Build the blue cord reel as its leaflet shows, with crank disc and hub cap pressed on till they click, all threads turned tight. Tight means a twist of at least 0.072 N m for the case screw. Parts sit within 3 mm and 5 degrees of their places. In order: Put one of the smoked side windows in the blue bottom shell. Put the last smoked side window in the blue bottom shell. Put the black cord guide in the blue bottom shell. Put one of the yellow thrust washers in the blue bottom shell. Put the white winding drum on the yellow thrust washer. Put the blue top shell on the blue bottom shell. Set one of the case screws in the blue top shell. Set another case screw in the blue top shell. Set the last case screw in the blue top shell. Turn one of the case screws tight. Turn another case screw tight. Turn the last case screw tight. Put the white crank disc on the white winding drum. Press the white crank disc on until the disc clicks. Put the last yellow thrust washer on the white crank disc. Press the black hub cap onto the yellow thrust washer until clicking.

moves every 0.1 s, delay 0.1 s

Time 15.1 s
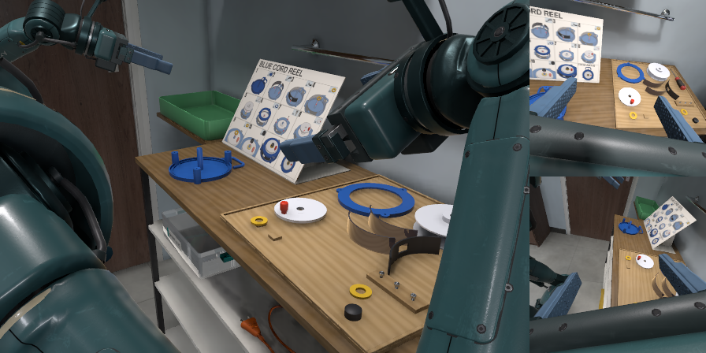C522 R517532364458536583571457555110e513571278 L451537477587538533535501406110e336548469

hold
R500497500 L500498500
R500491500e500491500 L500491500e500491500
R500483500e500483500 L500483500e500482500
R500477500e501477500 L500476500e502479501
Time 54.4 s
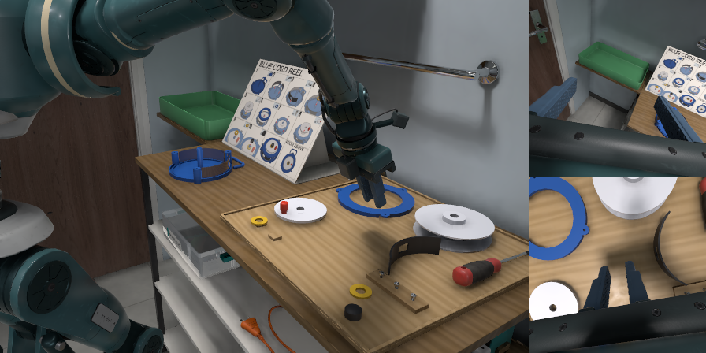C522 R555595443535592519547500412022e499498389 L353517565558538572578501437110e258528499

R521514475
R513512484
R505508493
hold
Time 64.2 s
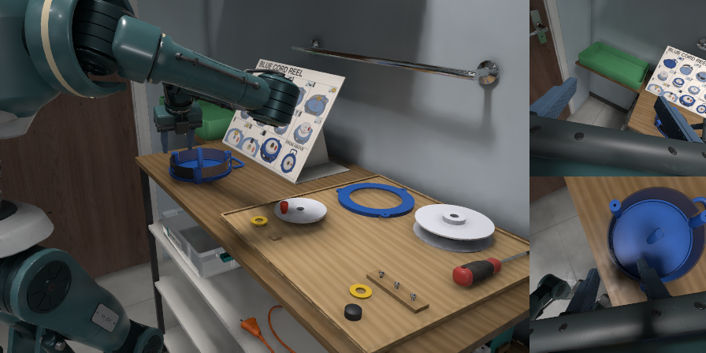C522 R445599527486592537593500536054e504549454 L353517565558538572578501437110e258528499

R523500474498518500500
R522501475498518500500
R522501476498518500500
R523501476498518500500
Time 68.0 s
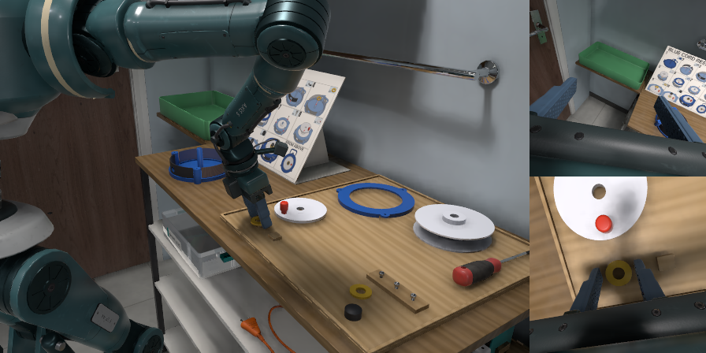C522 R499615462527595515548500412046e510515403 L353517565558538572578501437110e258528499

R500500500500500500460
R500500500500500500464
hold
hold
R500497500
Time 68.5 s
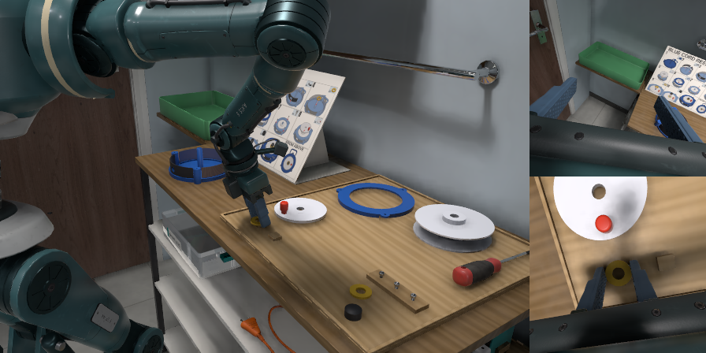C522 R499615462527595515548500412035e510515403 L353517565558538572578501437110e258528499

R501493500
R501488500
R500484500
R500483500
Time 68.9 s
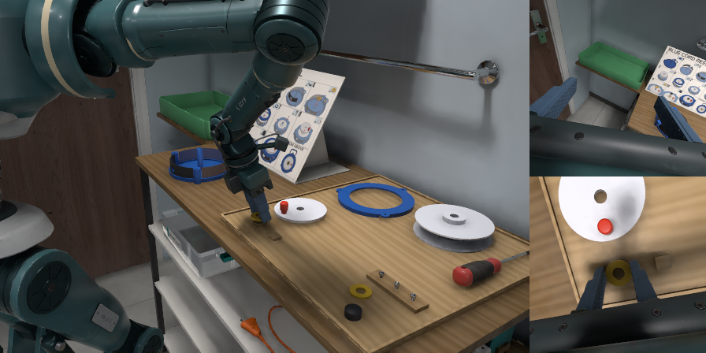C522 R499611462527595515548500412035e509513402 L353517565558538572578501437110e258528499

R500485500
R500490500
hold
hold
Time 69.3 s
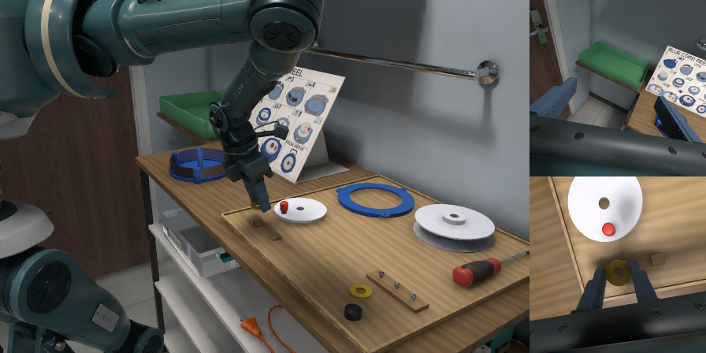C522 R499606462527595514548500412035e507508399 L353517565558538572578501437110e258528499

R500500500
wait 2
R498494505500498500500
R495488512500495500500
R489483524500490500500
R483483534500486500500
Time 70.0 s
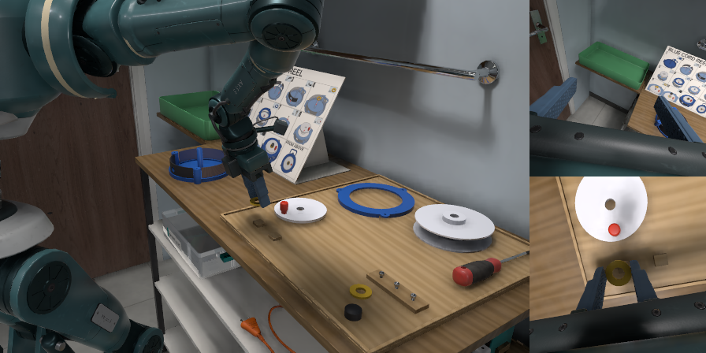C522 R498603464526595515551500414035e507508399 L353517565558538572578501437110e258528499

R479486543500485500500
R477491547500486500500
R476495549500486500500
R475498549501486500500
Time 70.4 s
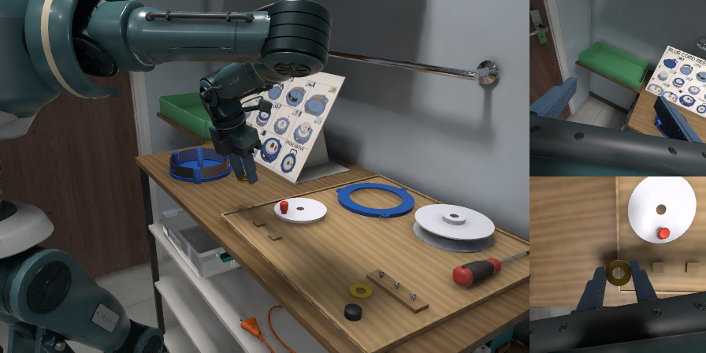C522 R490598480522596520568500426035e512520408 L353517565558538572578501437110e258528499

R475499550501486500500
R475499549500485500500
R475499549500485500500
R475499549501485499500e491524549
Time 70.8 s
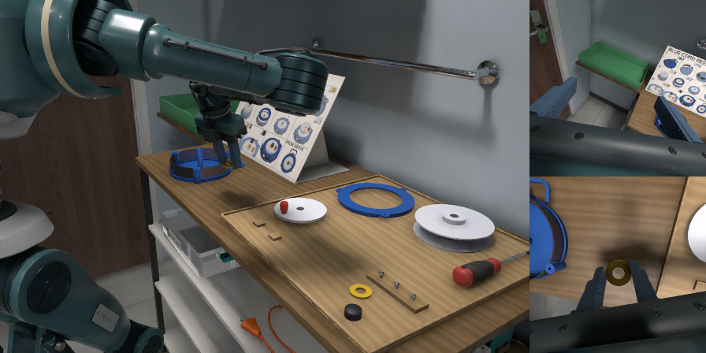C522 R478597504516596524584500445035e511542433 L353517565558538572578501437110e258528499

R475500548501485499500
R475500548500485500500
R475500548500485500500
R476499548501485500500
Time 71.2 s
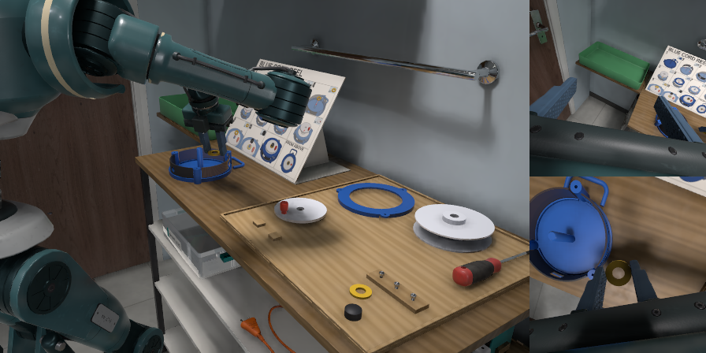C522 R468597522511596527592500462035e507548448 L353517565558538572578501437110e258528499

R477500545501486500500
R479502541500488500500
R484506530500493500500
R491509518
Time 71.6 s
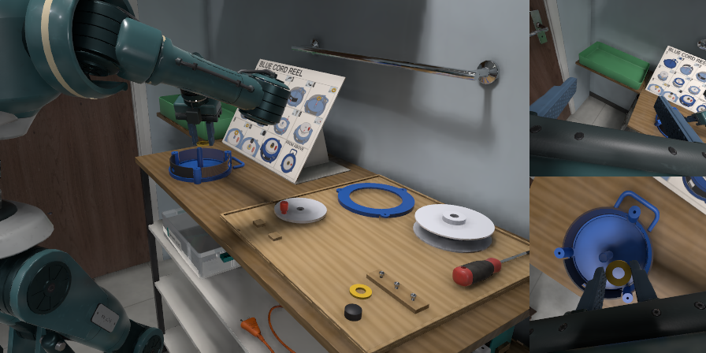C522 R459598541505596528598501482035e498551465 L353517565558538572578501437110e258528499

R496506508501500500500
hold
R500500500
hold
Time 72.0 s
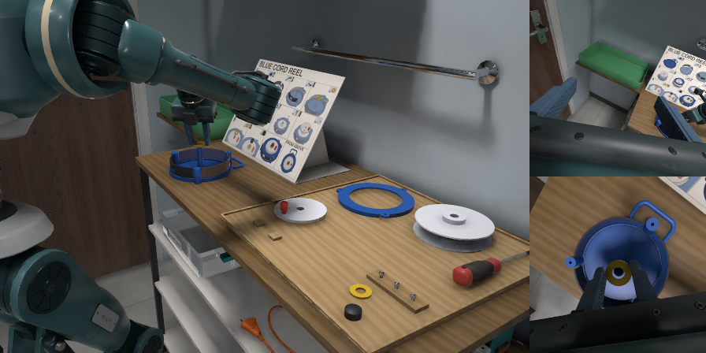C522 R456600546504596528599501484035e495552469 L353517565558538572578501437110e258528499

hold
R500504499
R500508499
R500510499
R500509500500500501500
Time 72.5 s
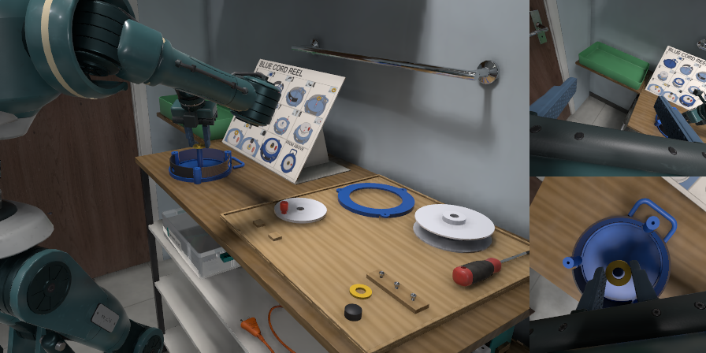C522 R456602546504596528599501483035e495553469 L353517565558538572578501437110e258528499

R499509500
R500511500
R500516500
R500521500
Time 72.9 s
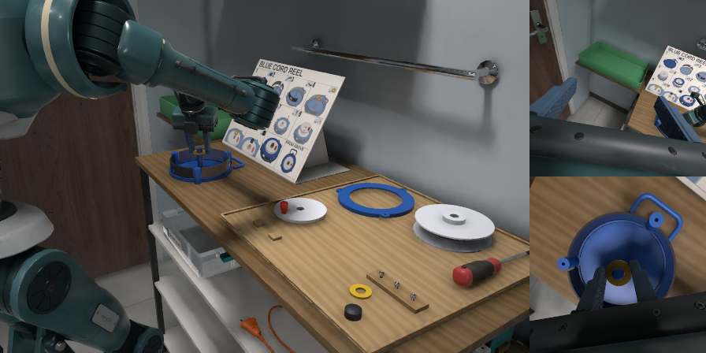C522 R456607545503596528599501483035e495554468 L353517565558538572578501437110e258528499

R500523500
R500522500
R499517500
R499511500
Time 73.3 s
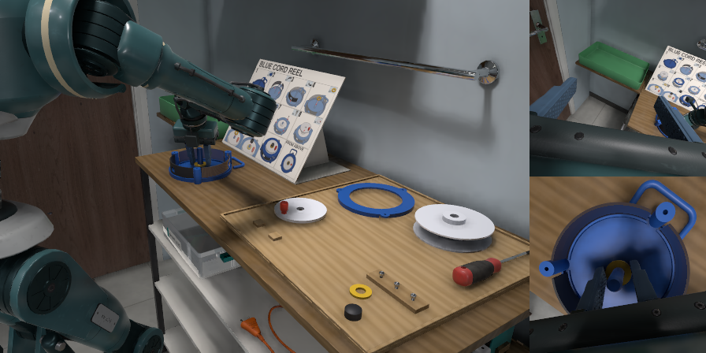C522 R456616545503596528599501483035e493558467 L353517565558538572578501437110e258528499

R500506500
hold
hold
R500501500499500500514
